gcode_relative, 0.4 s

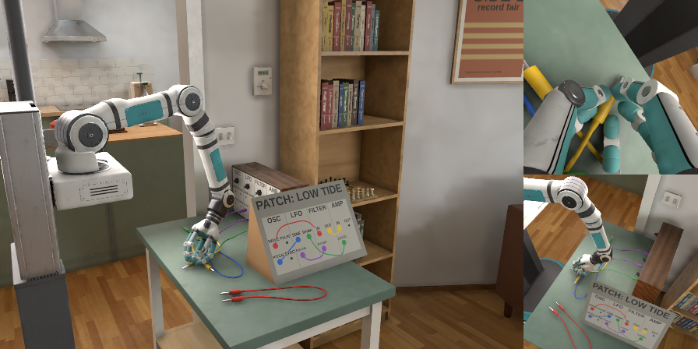R 389 53 26, -64 -28 -72, -17 96 -22, 21, tips 0 -14 147, 15 -5 147, 9 13 147, -14 21 146, -21 -9 146. Base. Camera -113 -1311 735, 48 83 -27, 86 -50 -1

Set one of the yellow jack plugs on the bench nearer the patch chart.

G91 G1 X0.7 Y0.5 Z-2.2 A-0.2 B0.2 C-2.0 S19.5
M100 (thumb) 0.0 -2.1 0.0
M100 (ring) 3.7 -5.4 0.0
M100 (little) 5.6 1.5 -0.4
